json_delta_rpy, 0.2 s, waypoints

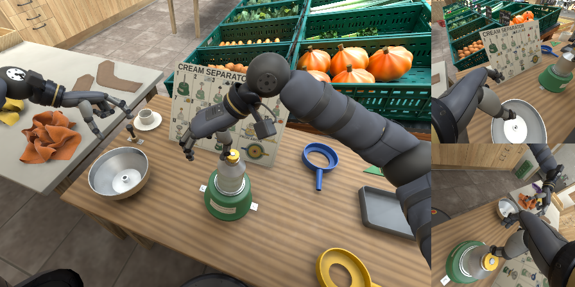R 407 72 1021, 0 0 -100, -19 98 0, 60, tips 24 14 124, 23 89 125, 6 89 126, -10 40 66, -22 39 59. L 489 363 992, -25 -53 -81, -90 44 -1, 84, tips 15 3 124, 24 -97 125, 6 -96 125, -10 -40 66, -21 -40 59. Base. Head 9 50. Camera 123 14 1407, 63 9 -77, 15 -99 0

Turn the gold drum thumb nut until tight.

{"right": {"position": {"x": 10.0, "y": -16.2, "z": -2.7}, "rotation": {"roll": -0.1, "pitch": -0.2, "yaw": 0.5}, "grip": 0.70, "thumb": {"thumb_x": -14.9, "thumb_y": -8.1, "thumb_z": -1.0}, "index": {"index_x": 0.0, "index_y": 0.2, "index_z": 0.0}, "ring": {"ring_x": 0.0, "ring_y": 0.1, "ring_z": -0.1}, "little": {"little_x": 0.2, "little_y": 0.0, "little_z": 0.0}}, "left": {"position": {"x": 1.6, "y": -1.0, "z": -0.5}, "rotation": {"roll": 0.1, "pitch": 0.1, "yaw": 0.0}, "thumb": {"thumb_x": -0.1, "thumb_y": 0.4, "thumb_z": -0.3}, "index": {"index_x": 0.0, "index_y": -0.2, "index_z": -0.1}, "middle": {"middle_x": 0.0, "middle_y": 0.2, "middle_z": 0.0}, "ring": {"ring_x": -0.1, "ring_y": 0.1, "ring_z": 0.0}, "little": {"little_x": 0.3, "little_y": -0.1, "little_z": 0.1}}, "base": {"forward": 0.1, "left": 0.0, "turn_left": 0.0}, "head": {"pan": 0.1, "tilt": 0.0}}
